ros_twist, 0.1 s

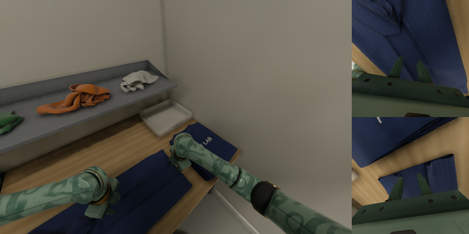R 436 -5 70, 16 14 -98, -86 -46 -20, 36. L 264 245 75, 0 0 -100, 99 -11 0, 36. Base. Head 0 40. Camera 133 0 640, 76 0 -64, 0 -100 0

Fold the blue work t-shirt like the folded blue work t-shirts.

right_twist: {linear: {x: -0.053, y: -0.037, z: -0.007}, angular: {x: 0.01, y: 0.22, z: -0.57}}
right_gripper: {position: 0.036}
left_twist: {linear: {x: 0.141, y: -0.054, z: -0.001}, angular: {x: 0.00, y: -0.03, z: -0.42}}
left_gripper: {position: 0.036}
cmd_vel: {linear: {x: 0.000, y: 0.000}, angular: {z: 0.00}}
head: {pan: 0.00, tilt: 0.00}
